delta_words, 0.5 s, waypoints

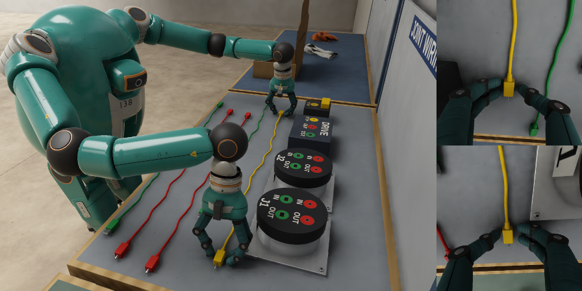R 3 521 481, -5 98 -17, 95 0 -32, 28, tips 0 -23 145, 12 21 146, -12 22 147. L 236 522 1177, 7 99 14, -95 2 32, 28, tips 0 23 145, 12 -22 146, -12 -22 146. Base. Camera 539, 0 49 87, 100 1 0

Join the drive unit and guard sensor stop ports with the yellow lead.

R left 1 down 4 tipleft 1 open 2t500500500i500503502m500500500 L left 1 near 4 tipleft 1 open 2t500500500i500499502m500500500
